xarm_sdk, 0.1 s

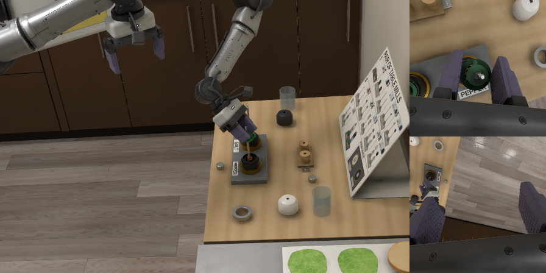R 524 34 1463, 0 0 -100, 0 -100 0, 94. L 308 392 994, 58 39 -72, 57 -82 1, 37. Base. Camera 1762 -337 2127, -76 31 -57, 44 89 -11
right.set_servo_cartesian([524.3, 34.0, 1463.1, -180.0, 0.0, 0.0])
right.set_gripper_position(850)
left.set_servo_cartesian([308.2, 392.1, 994.0, 179.1, -44.3, 35.3])
left.set_gripper_position(336)
base.move(0.0, 0.0, 0.0)

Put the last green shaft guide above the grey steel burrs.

right.set_servo_cartesian([524.4, 33.8, 1462.9, -180.0, 0.0, 0.0])
left.set_servo_cartesian([307.0, 394.2, 950.6, 179.2, -44.4, 35.2])
left.set_gripper_position(254)
base.move(0.1, 0.0, 0.0)
